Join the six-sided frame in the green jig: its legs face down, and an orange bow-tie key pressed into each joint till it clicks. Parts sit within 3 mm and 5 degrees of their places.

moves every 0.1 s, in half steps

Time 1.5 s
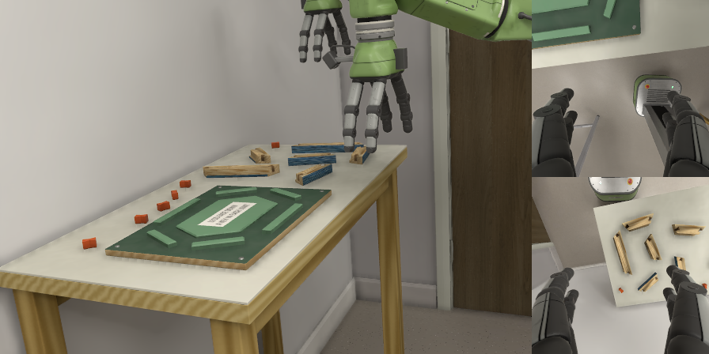C515 R533522607500600500444500417126t518426647i518574647m482574647r482426647e608474591 L541549490500600500556500583126t518574647i518426647m482426647r482574647e615508494

R504498501 L502498500t500499500i500501500m500501500r500499500
R511504507500504500500t500506500i500494500m500494500r500506500 L499498498500502500500t500494500i500506500m500506500r500494500
R521512516500508500500t500512500i500489500m500489500r500511500 L490498489500504500500t500488500i500512500m500512500r500488500
R536526530500516500500i500489500m500489500r500511500 L479500478500508500500t500488500i500512500m500512500r500488500
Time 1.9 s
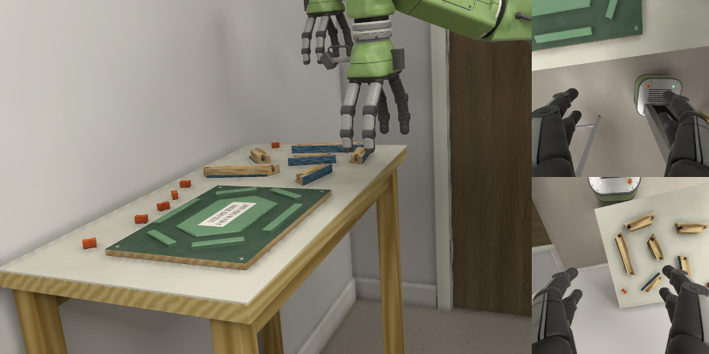C515 R535524609500600500441500420115t518435647i518566647m482566647r482435647e609476592 L539549488501600500558500582115t518565647i518435647m482435647r482565647e614508494

R551538544500524500500t500509499i500489499m500489499r500511499 L467502469500514500500t500491500i500511500m500511500r500489500e461498492
R560548555500530500500t500506500i500489500m500489500r500511500 L460502461500518502500t500494500i500511500m500511500r500489500e457492489
R565550560500532500500t500505500i500489500m500489500r500511500 L458502454500518502500t500495500i500511500m500511500r500489500e456490487
R567552561500534500500t500506500i500488500m500488500r500512500 L460502448500518502500t500495500i500511500m500511500r500489500
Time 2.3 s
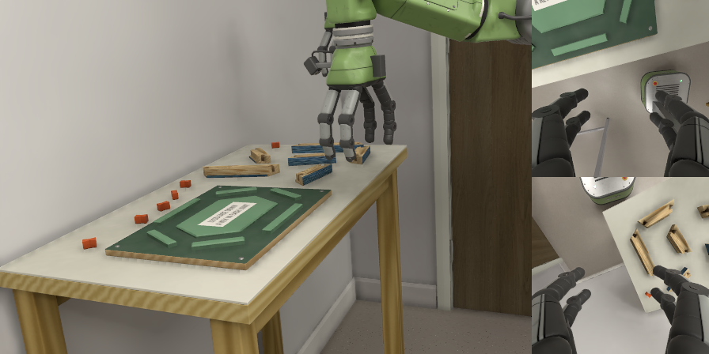C515 R547534620500600500425500434094t518443647i518553647m482553647r482447647e618488596 L531550479501600500567499574093t518556647i518448647m482448647r482552647e605507492

R567554561500534500500t500507500i500489500m500489500r500511500 L463502445500518502500t500494500i500511500m500511500r500489500
R569554561500534500500t500508500i500489500m500489500r500511500 L469502443500520502500t500492500i500511500m500511500r500489500
R567554561500532498500t500508500i500488500m500488500r500512500 L479502439500520502500t500492500i500511500m500511500r500489500
R567554561500532498500t500508500i500488500m500488500r500512500 L495502439498518501500t500491500i500512500m500512500r500488500
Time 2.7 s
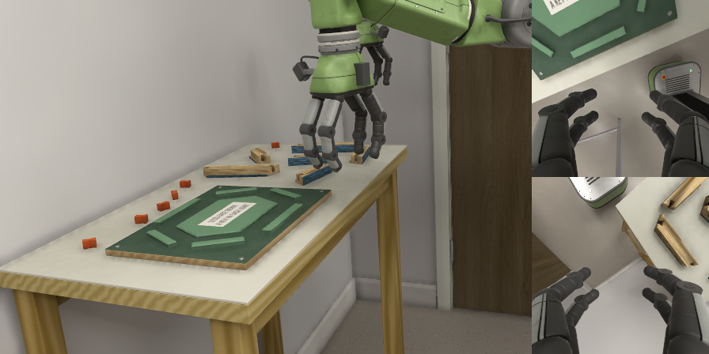C515 R561546633500600500411500455071t518452647i518539647m482539647r482461647e628499600 L524551467500600501577499563071t518548647i518460647m482460647r482540647e597507487

R567552563500534500500t500509500i500488500m500488500r500512500 L514500439498518501500t500491500i500512500m500512500r500488500
R568552563500534500500t500509500i500495500m500495500r500505500 L532500446500518502500t500491500i500505500m500505500r500495500
R569552561500532500500t500510500i500495500m500495500r500505500 L547502454500518502500t500490500i500505500m500505500r500495500
R564550556500530500500t500512500 L553502464498518500500t500488500
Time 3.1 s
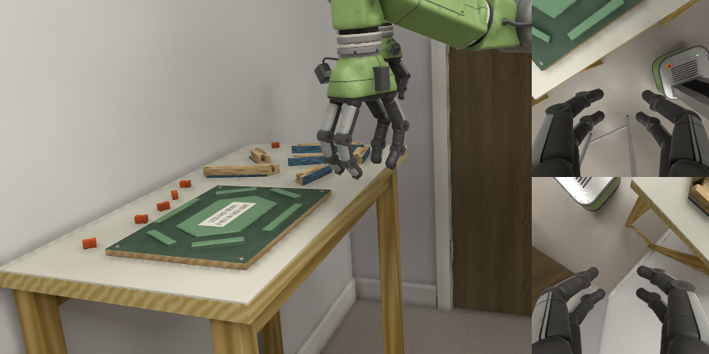C515 R575557646500600500403499478051t518464647i518531647m482531647r482469647e637507604 L531551456500600500585500553051t518536647i518469647m482469647r482531647e599509484

R555544549500528500500t500504499i500491498m500491498r500509498 L550502474498516500500t500494498i500513497m500513497r500487497
R540532537502520499500t500512497i500479494m500479494r500521494 L537500483500510500500t500498500i500502500m500502500r500498500
R525518523502512499500t500501500i500499500m500499500r500501500 L525502492500506500500t500497499i500504499m500504499r500496499
R512508511500506500500t500509499i500494499m500494499r500506499 L514502495t500498501i500495501m500495501r500505501
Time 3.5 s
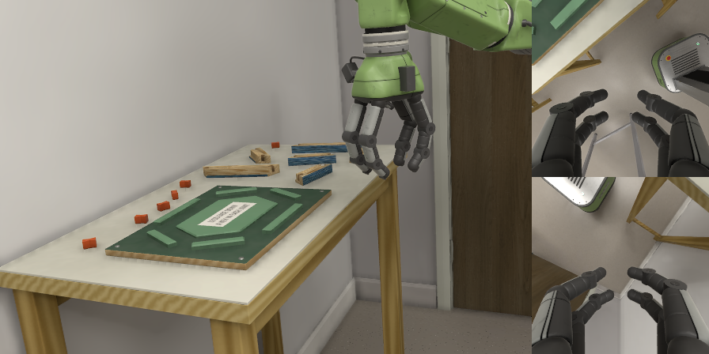C515 R582563653500600500400500491031t518472646i518520645m482520645r482480645e642512606 L538552453499600500589501546040t518530646i518474646m482474646r482526646e605510485

R505502503t500498502i500511503m500511503r500489503 L505500497
hold
Rt500496501 L502498500
hold
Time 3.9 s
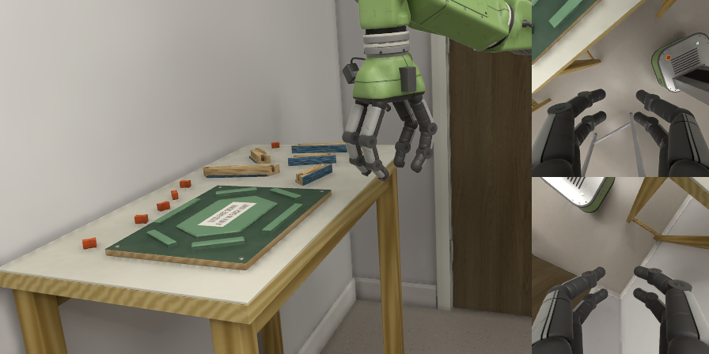C515 R582563653500600500400500491041t518471647i518528647m482528647r482472647e642512606 L538552452500600500589500546042t518529647i518471646m482471646r482529646e605511485

Ri500502500m500502500r500498500
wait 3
R504498501 L504498499
hold
hold
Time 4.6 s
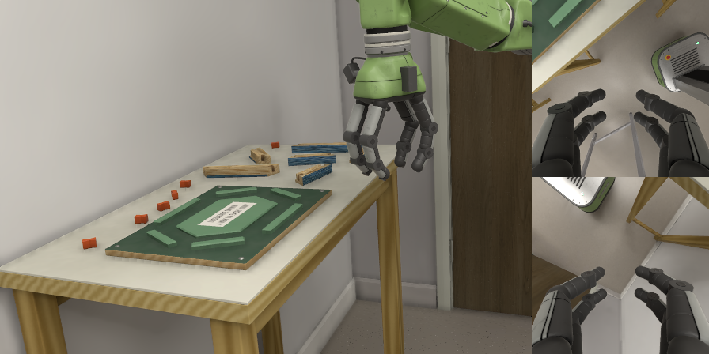C515 R582563653500600500400500491042t518471647i518529647m482529647r482471647e642512606 L538552452500600500589500546042t518529647i518471646m482471646r482529646e605510485

hold
B502503501
B506509503
B512519506
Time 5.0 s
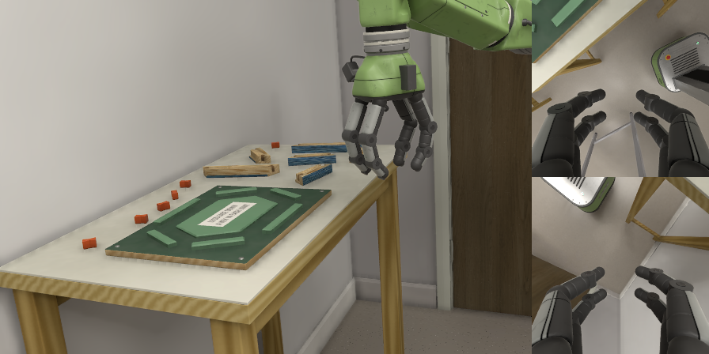C515 R580563652499600499400499490042t518471647i518529647m482529647r482471647e640512606 L537551451499600500588501547042t518529647i518471646m482471646r482529646e604511484

B518529508
B524538511
B529545513
B532551516
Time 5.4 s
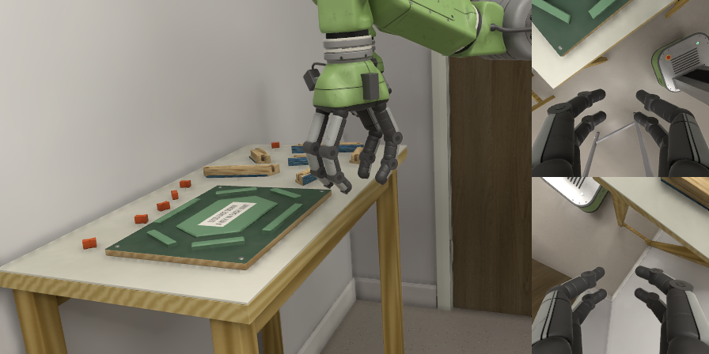C515 R557563641500600500401500487042t518471647i518529647m482529647r482471647e622512598 L521552438500600500587500550042t518529647i518471646m482471646r482529646e588511475

B534555517
B535557517
B536557517
B536557517
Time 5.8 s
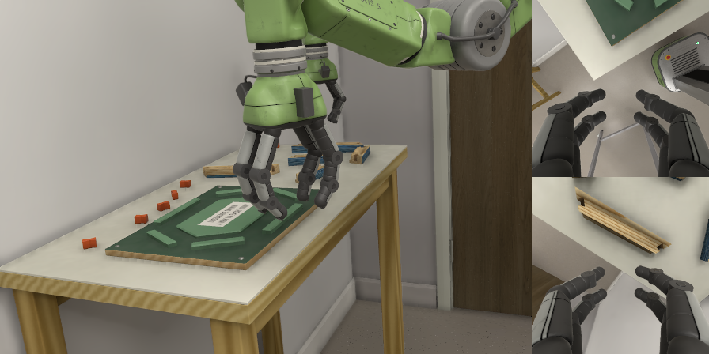C515 R525563623500600500402500482042t518471647i518529647m482529647r482471647e593512584 L499552419500600500584500554042t518529647i518471646m482471646r482529646e566510459

R502498499 B534554516
B531551515
B527544514
B523537512
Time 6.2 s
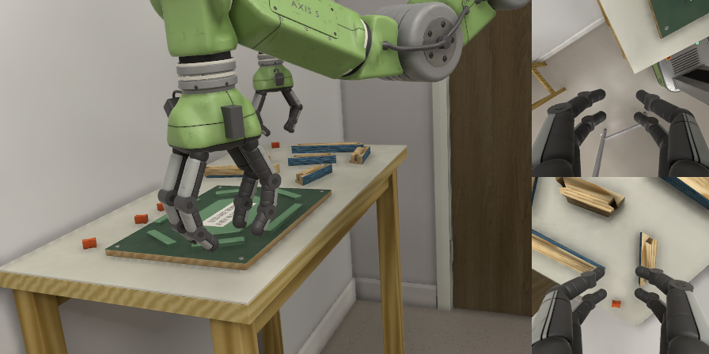C515 R498563606500600500403500478042t518471647i518529647m482529647r482471647e567512569 L482552401500600500582500558042t518529647i518471646m482471646r482529646e546510444

B518528509
B513519505
L507494506 B506509502
hold
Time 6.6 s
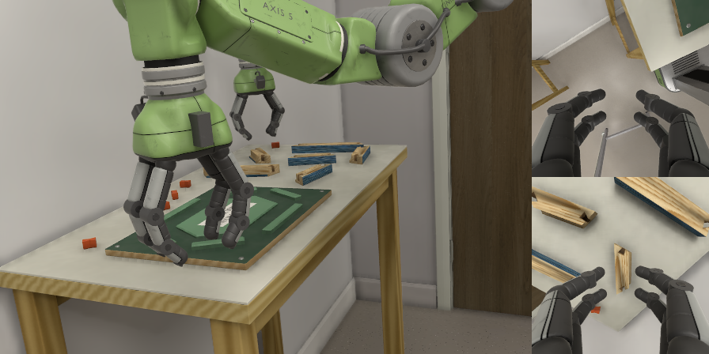C515 R490563601500600500403500476042t518471647i518529647m482529647r482471647e557512564 L476552396500600500581500559042t518529647i518471646m482471646r482529646e538510438

hold
hold
hold
hold
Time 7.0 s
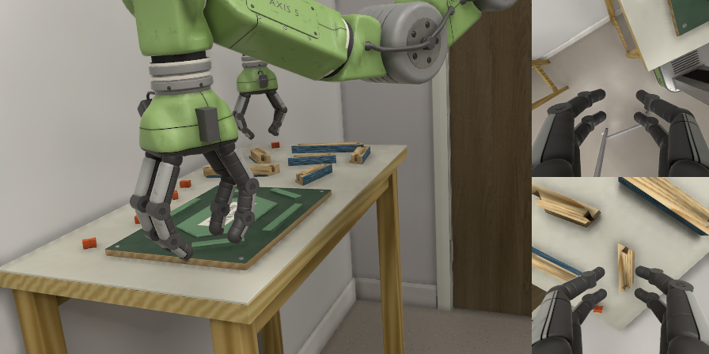C515 R491563602500600500403500476042t518471647i518529647m482529647r482471647e557512564 L477551396499600500581500559042t518529647i518471646m482471646r482529646e538510438

hold
hold
hold
hold
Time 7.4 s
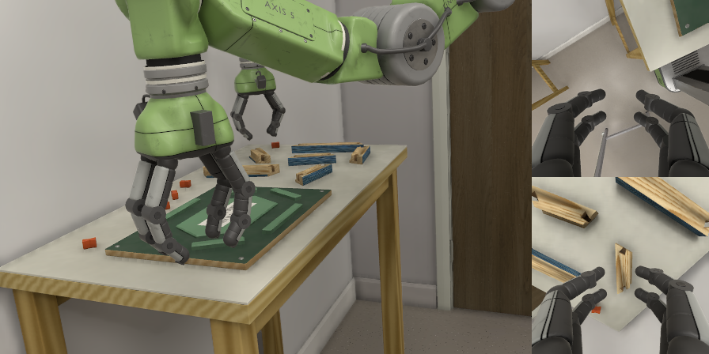C515 R490563601500600500403500476042t518471647i518529647m482529647r482471647e557512564 L476552396500600500581500559042t518529647i518471646m482471646r482529646e538510438

R500508500
R495520497
R493530494
R495532497t500503500i500497500m500497500r500503500
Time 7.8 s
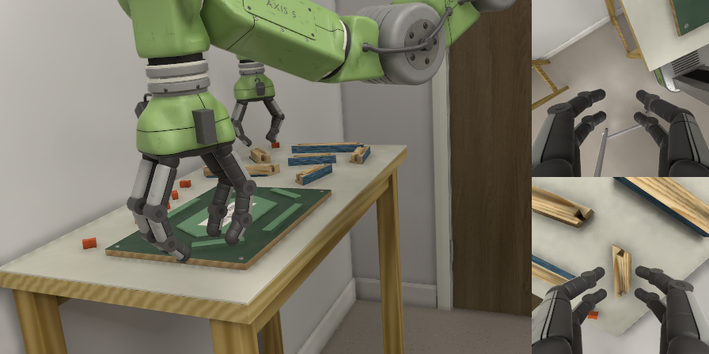C515 R489567601500600500403500476042t518471647i518529647m482529647r482471647e556513563 L477551396500600500581500559042t518529647i518471646m482471646r482529646e538510438

R499534498t500505500i500495500m500495500r500505500
R502530500t500505500
R502522500t500505500i500495500m500495500r500505500
R502512500t500505500i500495500m500495500r500505500
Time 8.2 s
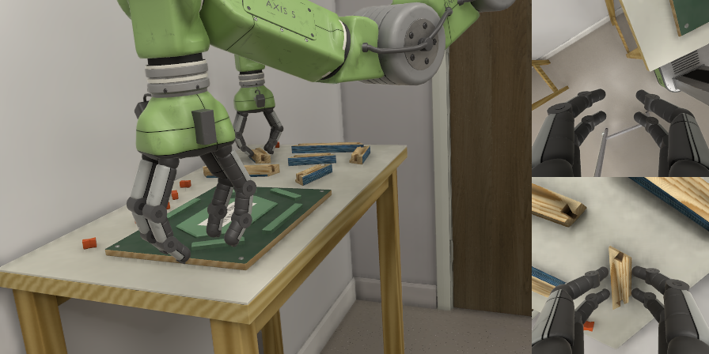C515 R489574601500600500403500476030t518477647i518524647m482524647r482476647e556515563 L477551396500600500581500559042t518529647i518471646m482471646r482529646e538510438

Rt500504500i500495500m500495500r500505500
Rt500506498i500491497m500491497r500509497
Rt500501500i500498500m500498500r500502500
Rt500504499i500495499m500496499r500505499
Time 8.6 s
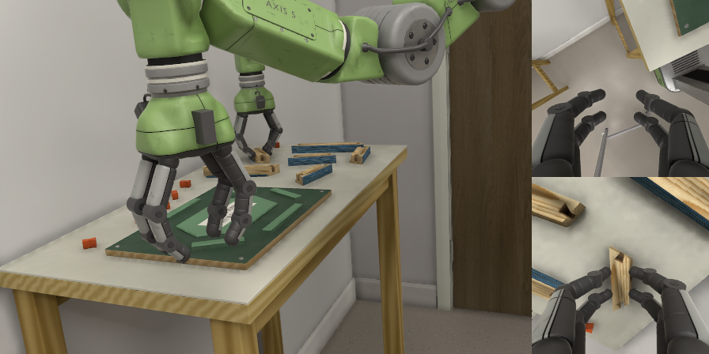C515 R489574600500600500403500476024t518480646i518520646m482520646r482480646e556515563 L476552396500600500581500559042t518529647i518471646m482471646r482529646e538510438

Rt500507498i500490497m500490497r500510497
R504484501t500510496i500486495m500486495r500515495
R504468499t500508497i500488496m500488496r500512496
R504456493t500506498i500490497m500491497r500509497
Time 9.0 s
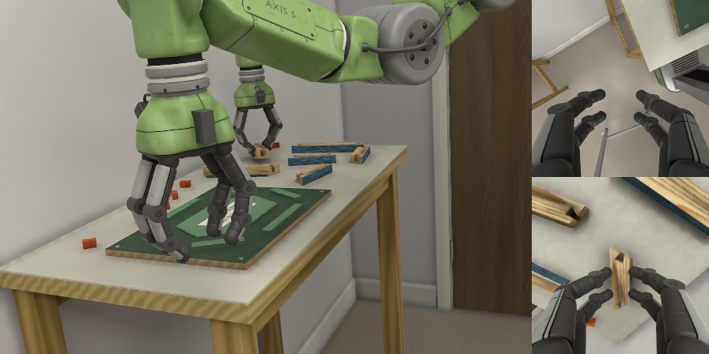C515 R489570600500600500403500476022t518481646i518519646m482519646r482481646e557514563 L476552396500600500581500559042t518529647i518471646m482471646r482529646e538510438

R503454482i500491497r500508497
R505464456500496500500t500505499i500492498m500492498r500507498
R508476430500492500500i500493498m500493498
R510488404500488500500r500507498
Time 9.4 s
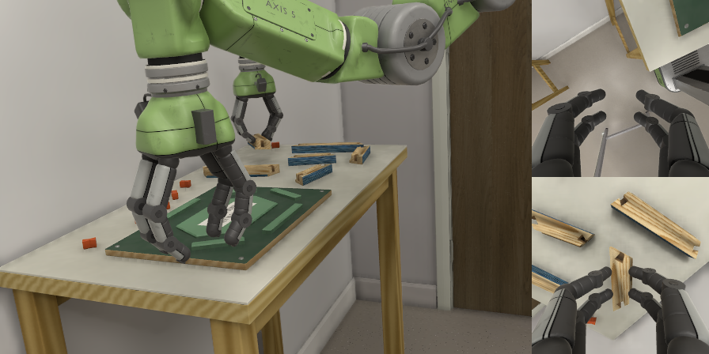C515 R490563589499600500404499473023t518481647i518520646m482520646r482481646e559514559 L476552396500600500581500559042t518529647i518471646m482471646r482529646e538510438

R511494391500486500500t500504498i500494498m500494498r500506498
R513500386500486498500t500503499m500495499r500505499
R513500386499488498500i500496499m500496499r500504499
R511500385498488500500i500495499m500495499r500505499
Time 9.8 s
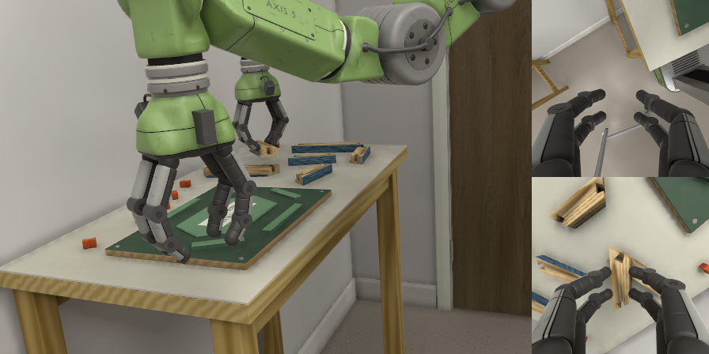C515 R492563568500600501407500464023t518480646i518520646m482520646r482480647e565518549 L477552396500600500581500559042t518529647i518471646m482471646r482529646e538510438

R511500385498488500500r500506498
R513500386498486500500i500495498
R513500386498486500500r500505498
R513500386498486500500r500504499
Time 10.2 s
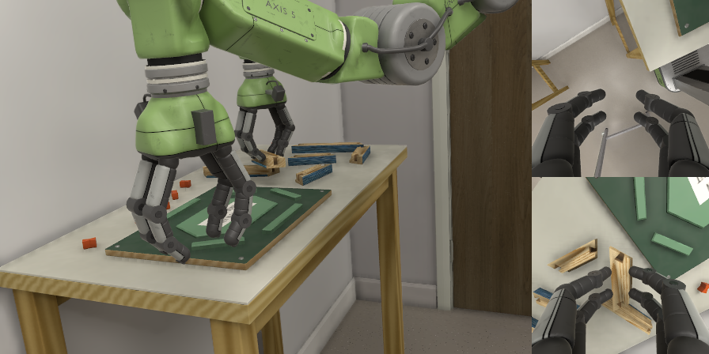C515 R494563540500600501411500454023t518480646i518520646m482520647r482480646e569520541 L476552396500600500581500559042t518529647i518471646m482471646r482529646e538510438

R510500387498488500500i500496499m500496499
R512502389498488500500i500495499m500495499
R511504393498488501500m500495498r500505498
R509506407498490501500
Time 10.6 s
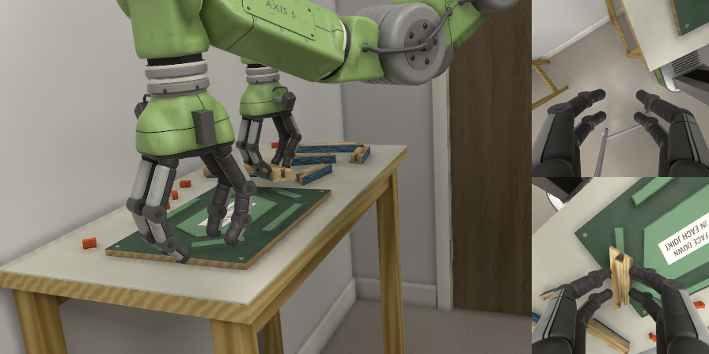C515 R496564520500600501415500448023t518480646i518520646m482520647r482480646e569521534 L476552396500600500581500559042t518529647i518471646m482471646r482529646e538510438

R510508428498492500500
R507508456498494500500
R503506480i500494498e498498493
R503504495t500505498m500494498r500506498e500496498
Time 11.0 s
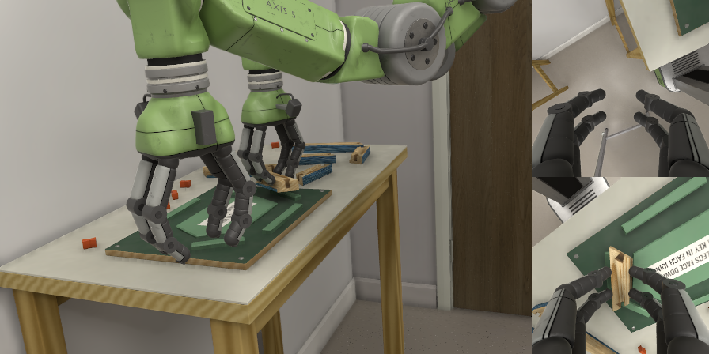C515 R497566509500600500417500444023t518480646i518520646m482520646r482480646e569521531 L476552396500600500581500559042t518529647i518471646m482471646r482529646e538510438

Re500498500
hold
Ri500492498m500493498r500507498
Rt500506498i500491497m500492497r500508497
Rm500491497r500509497
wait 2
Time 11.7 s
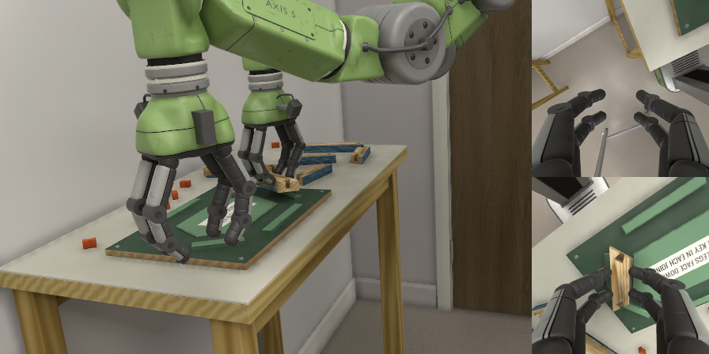C515 R497566509500600500417500444022t518481646i518520646m482519646r482481646e569521531 L476552396500600500581500559042t518529647i518471646m482471646r482529646e538510438

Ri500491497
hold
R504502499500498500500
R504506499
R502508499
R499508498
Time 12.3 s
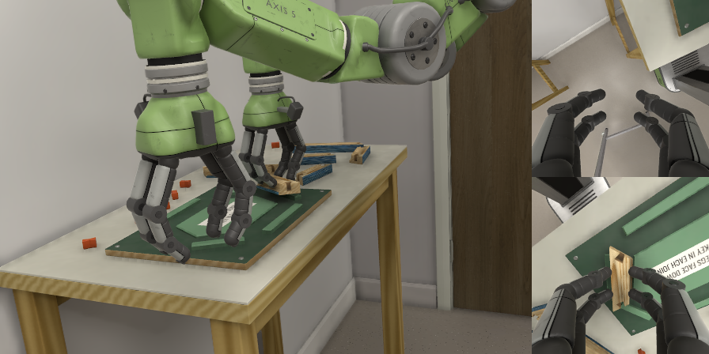C515 R497567509500600500418500443022t518481646i518519646m482519646r482481646e569521531 L476552396500600500581500559042t518529647i518471646m482471646r482529646e538510438

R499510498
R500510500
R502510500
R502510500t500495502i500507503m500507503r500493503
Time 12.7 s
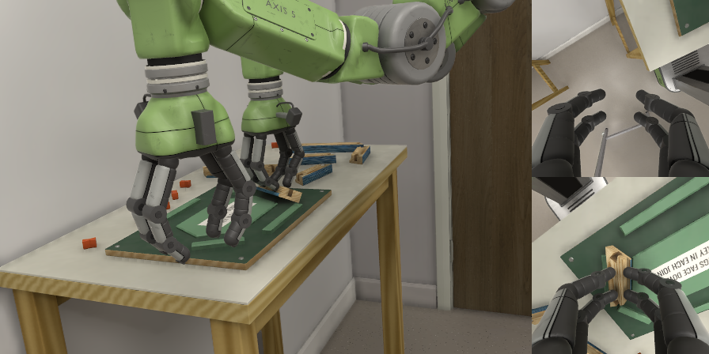C515 R497569508500600500418500443009t518486644i518512644m482512643r482488643e569522530 L476552396500600500581500559042t518529647i518471646m482471646r482529646e538510438

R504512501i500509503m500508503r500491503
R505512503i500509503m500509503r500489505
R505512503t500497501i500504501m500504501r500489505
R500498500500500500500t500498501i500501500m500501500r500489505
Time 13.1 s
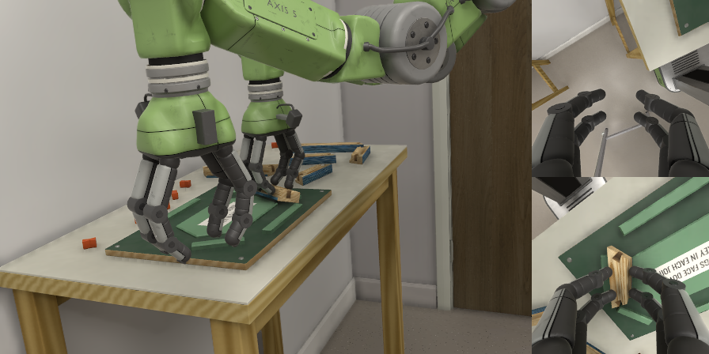C515 R497570508500600500418500443023t518482646i518521647m482521647r482486644e569522530 L477552396500600500581500559042t518529647i518471646m482471646r482529646e538510438

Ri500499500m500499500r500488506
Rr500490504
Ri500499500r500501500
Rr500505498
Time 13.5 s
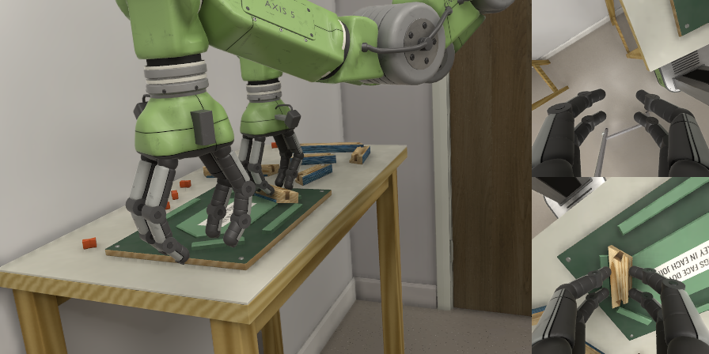C515 R496570508500600500418500443024t518480647i518520647m482520647r482474649e569522530 L476552396500600500581500559042t518529647i518471646m482471646r482529646e538510438

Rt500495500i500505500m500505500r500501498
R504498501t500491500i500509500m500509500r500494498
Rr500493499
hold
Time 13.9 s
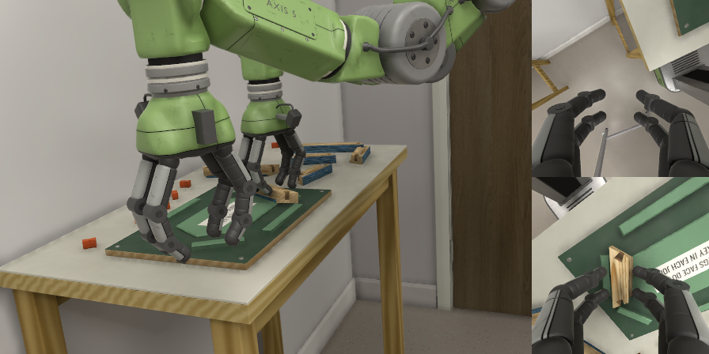C515 R496570508500600500418500443035t518474647i518525647m482525647r482475647e569522530 L477552396500600500581500559042t518529647i518471646m482471646r482529646e538510438

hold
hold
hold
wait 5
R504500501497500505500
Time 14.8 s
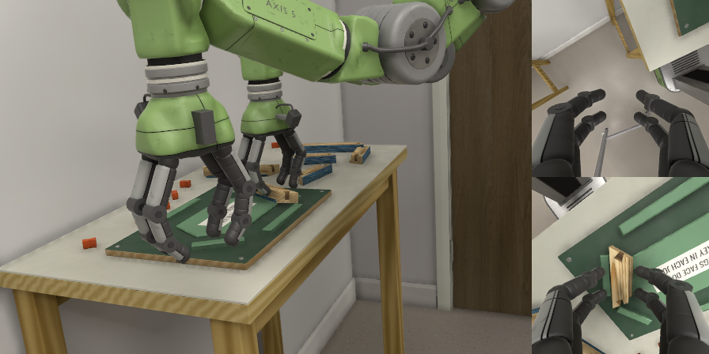C515 R496570508500600500418500443042t518471647i518529647m482529647r482471647e569522530 L476552396500600500581500559042t518529647i518471646m482471646r482529646e538510438

R505502503493500511500
R505504503490500514500
R505502503490500516500t500504500i500497500m500497500r500503500
R506502501491500512500t500506500i500495500m500495500r500505500
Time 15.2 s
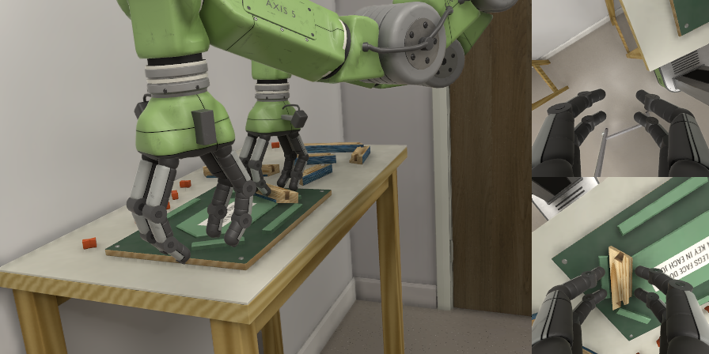C515 R497570508491599494418489444041t518472647i518528647m482528647r482471647e575525533 L476552396500600500581500559042t518529647i518471646m482471646r482529646e538510438

R504502501494500507500t500506500i500495500m500495500r500505500
Rt500506500i500495500m500495500r500505500
R502500500500500502500i500495500m500495500r500505500
Rt500503499i500496499m500496499r500504499
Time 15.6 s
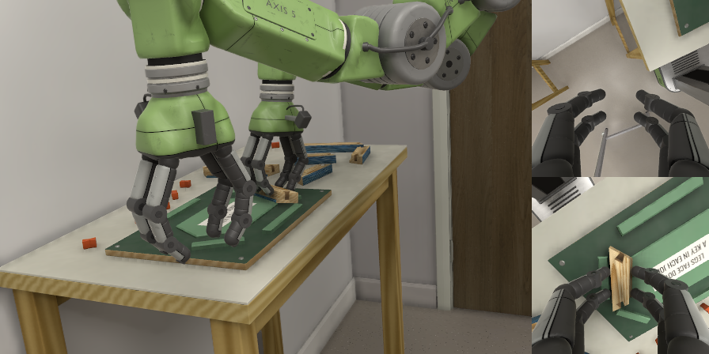C515 R497571508488599492418485444029t518479647i518523647m482523647r482477647e577527533 L476552396500600500581500559042t518529647i518471646m482471646r482529646e538510438

Rt500509497i500488496m500488496r500512496
Rt500502500i500498500m500498500r500501500
Rt500505499i500494499m500494499r500505499
Rt500508497i500489497m500490497r500510497
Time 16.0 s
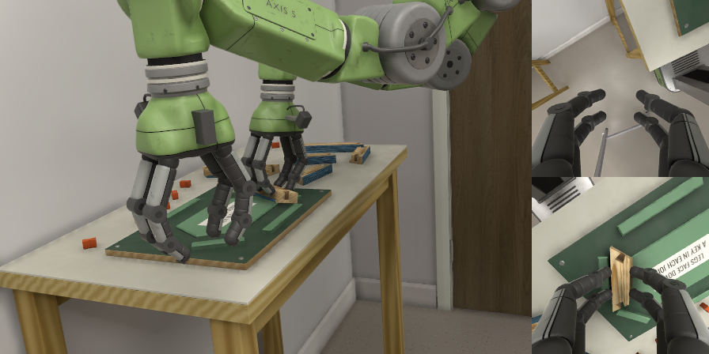C515 R497571508488599491419485444024t518481647i518521647m482520646r482480646e577527534 L476552396500600500581500559042t518529647i518471646m482471646r482529646e538510438

Rt500508497
Rt500506498i500492498m500493498r500507498
Rt500504499i500494498m500494498r500505499
Rt500503499i500495498m500496499r500504499
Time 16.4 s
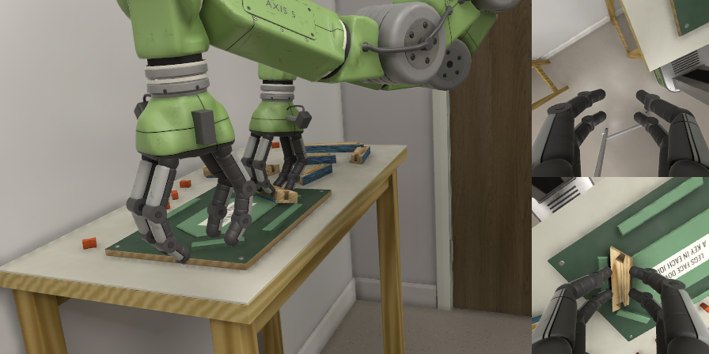C515 R497571508488599492419485444023t518481647i518520647m482519646r482480646e577527534 L476552396500600500581500559042t518529647i518471646m482471646r482529646e538510438

R502498500503500497500r500503499
R502498500506500491500t500503499i500496499m500497499
R500496500507498487500
R502496500508498486500r500504499
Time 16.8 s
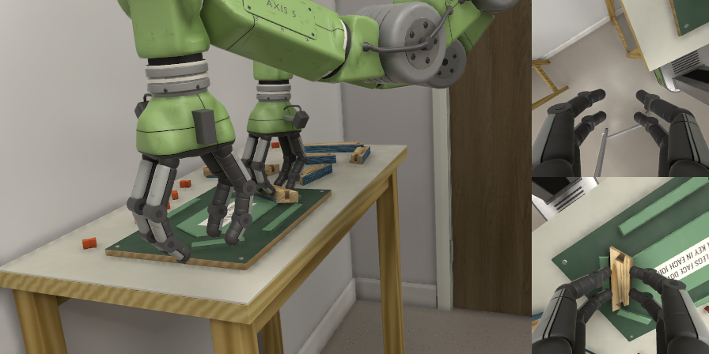C515 R497571508493600495418491443024t518481647i518521646m482520646r482480646e574525532 L477552396500600500581500559042t518529647i518471646m482471646r482529646e538510438

R502496500507498487500i500495499m500496499
R502496500506498491500t500504499
R502500500
R502502500502500499500
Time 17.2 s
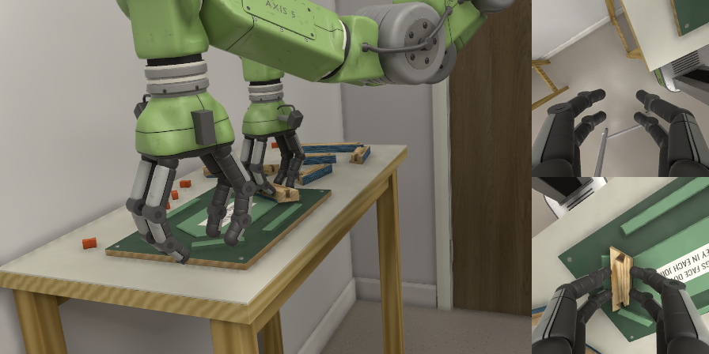C515 R497570508500600499419499442024t518481647i518521647m482520646r482480646e569523531 L476552396500600500581500559042t518529647i518471646m482471646r482529646e538510438

R504504501
R504504501t500502499i500497499m500497499r500503499
Rt500501500i500499500m500499500r500501500
R502502500t500499500i500501500m500501500r500499500
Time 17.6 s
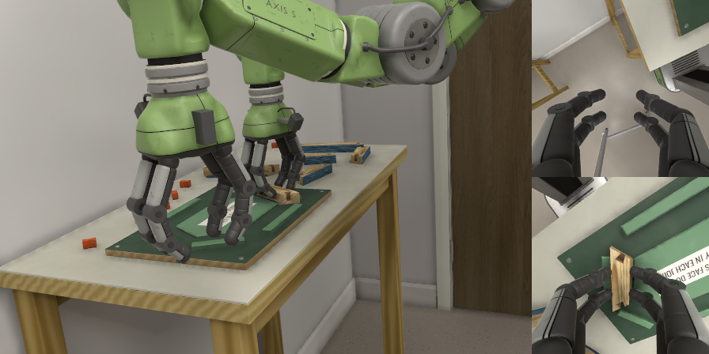C515 R497571508500600500418500442024t518481647i518521647m482520646r482480646e569523531 L476552396500600500581500559042t518529647i518471646m482471646r482529646e538510438

Rt500499500
Rt500498500i500502500m500502500r500498500
Rt500497500i500503500m500503500r500497500
Rt500494500i500506500m500506500r500494500
Rt500493500i500506500m500507500r500493500
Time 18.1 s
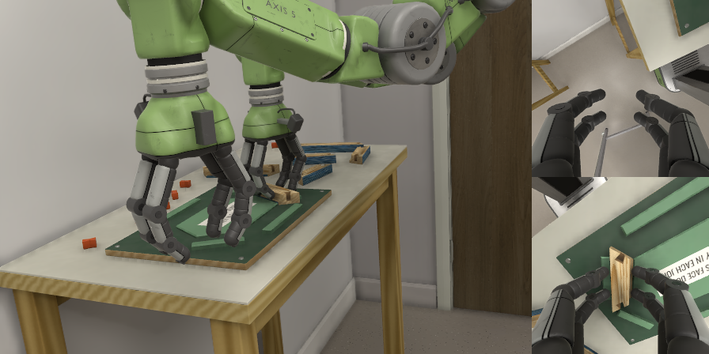C515 R497572508500600500418500442031t518477647i518524647m482523647r482476646e569523531 L476552396500600500581500559042t518529647i518471646m482471646r482529646e538510438

Ri500505500r500495500
hold
hold
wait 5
R502488500
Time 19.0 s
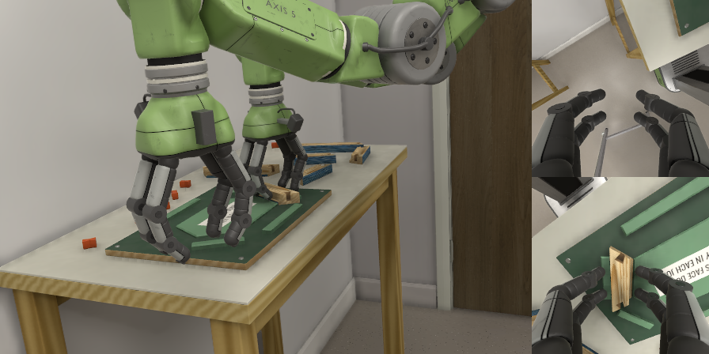C515 R497572508500600500418500442041t518471647i518529647m482529647r482471646e569523531 L476552396500600500581500559042t518529647i518471646m482471646r482529646e538510438

R503476503
R504468507
R508466518500498500500
R518472544500492500500
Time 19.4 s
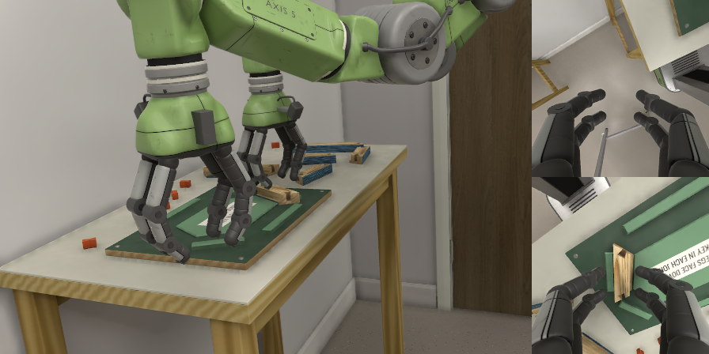C515 R497566510500600500419500442041t518471647i518529647m482529647r482471646e569521531 L476552396500600500581500559042t518529647i518471646m482471646r482529646e538510438

R528482569500486500500
R534492591500482500500
R538498603500482500500
R540500609500480500500
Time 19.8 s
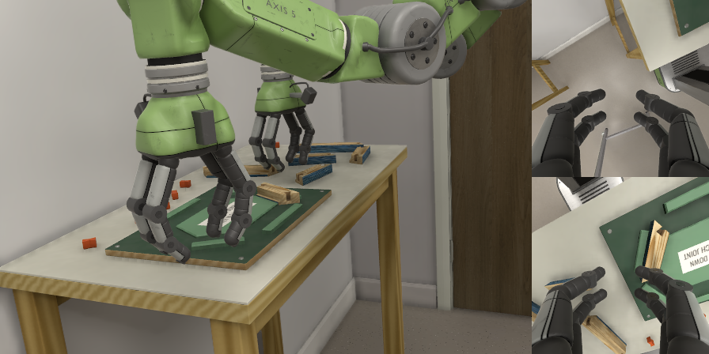C515 R503564525500600499425499434042t518471647i518529647m482529647r482471646e578521537 L476552396500600500581500559042t518529647i518471646m482471646r482529646e538510438

R540500611502480500500
R540500609502480499500
R540500609502480499500
R541502612502478500500
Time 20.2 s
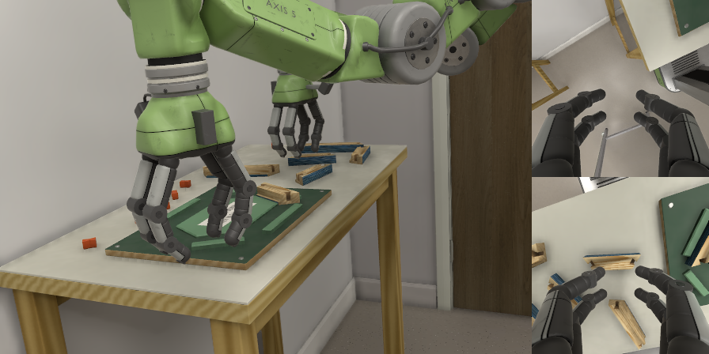C515 R511563550500600499437499423042t518471647i518529647m482529647r482471646e585521541 L476552396500600500581500559042t518529647i518471646m482471646r482529646e538510438

R541502612502478500500
R541500612502480499500
R540500611502480499500e505484514
R540502609502480500500
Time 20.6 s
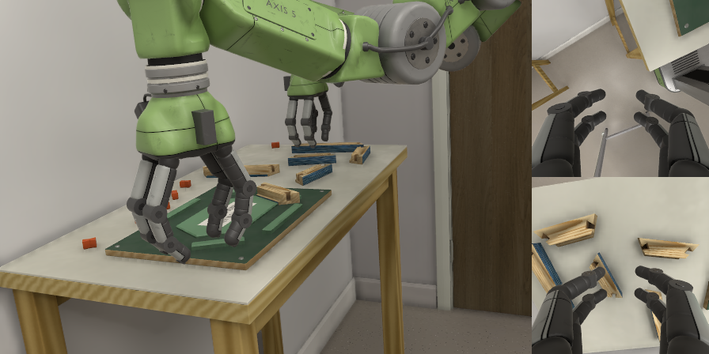C515 R519564574500600499449499414042t518471647i518529647m482529647r482471646e588519544 L477552396500600500581500559042t518529647i518471646m482471646r482529646e538510438

R540504609502480500500
R540508609502480500500
R538510603502480499500
R530512584502484499500
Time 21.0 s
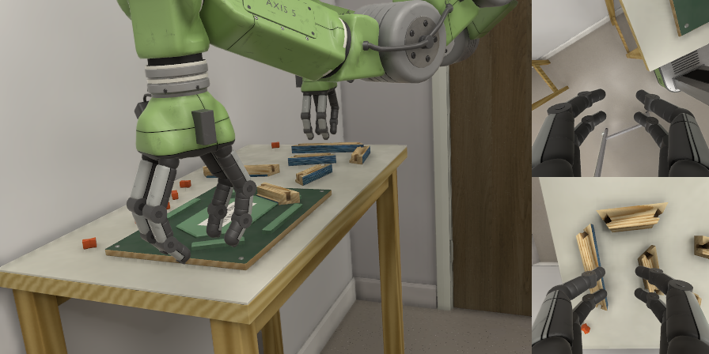C515 R527565596500600499462499407042t518471647i518529647m482529647r482471646e587517549 L476552396500600500581500559042t518529647i518471646m482471646r482529646e538510438

R523510564502488500500
R515506539
R508504517502498500500
hold
